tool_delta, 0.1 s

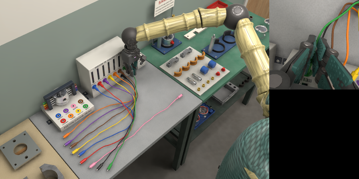R -17 1081 1079, 0 100 -1, -72 0 -69, 6. Camera 1174, 0 75 66, 100 0 0

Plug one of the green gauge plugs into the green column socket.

R499501499500499500514
